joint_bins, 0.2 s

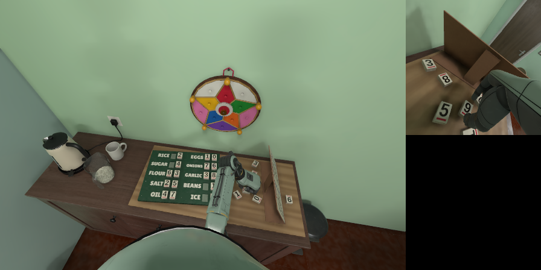R joints 32 14 77 -37 -88 85, 450 -370 60, 0 0 -100, -45 -89 0, 22, tips 19 27 149, 20 85 150, 8 52 89, -13 48 80. Torso joints 811. Base. Head -16 49. Camera 105 -22 968, 63 -19 -75, -28 -96 0

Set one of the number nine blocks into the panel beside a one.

128 129 123 128 131 132 65 128 127 128 128 130 128 128 128 128 128 128 128 128 128 128 128 128 128
